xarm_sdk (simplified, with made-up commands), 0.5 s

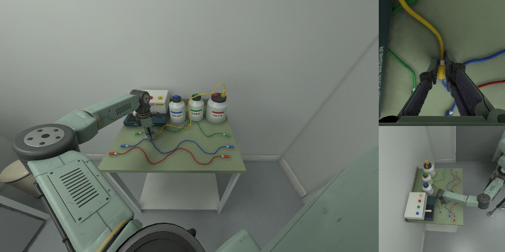R 800 -106 22, -1 0 -100, -99 16 1, 13. Base. Head -30 41. Camera 228 -42 556, 65 -38 -66, -50 -87 0
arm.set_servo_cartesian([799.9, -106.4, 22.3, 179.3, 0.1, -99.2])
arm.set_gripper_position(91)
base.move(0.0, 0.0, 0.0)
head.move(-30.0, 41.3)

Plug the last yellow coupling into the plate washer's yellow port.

arm.set_servo_cartesian([808.5, -114.7, 76.8, 179.9, -14.5, -97.4])
arm.set_gripper_position(3)
base.move(0.1, 0.1, 0.0)
